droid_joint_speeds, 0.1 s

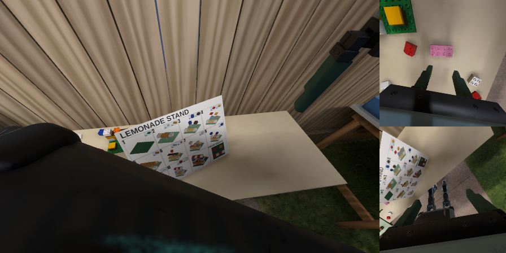R joints 128 33 -64 112 -58 116 -89, 337 -142 1252, 0 0 -100, 0 -100 0, 110. L joints 85 119 -105 124 -102 53 -66, 160 557 855, 0 0 -100, -96 -29 0, 50. Torso joints 465. Base. Head 20 52. Camera 146 26 1376, 58 21 -79, 34 -94 0

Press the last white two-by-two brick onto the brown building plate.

[0.00, 0.00, 0.00, 0.00, 0.00, 0.00, 0.00, 0.00, -0.13, 0.41, -0.39, 0.10, -0.14, -0.35, -0.61, 0.55, 0.000, 0.000, 0.000, 0.00, 0.00, 0.00]
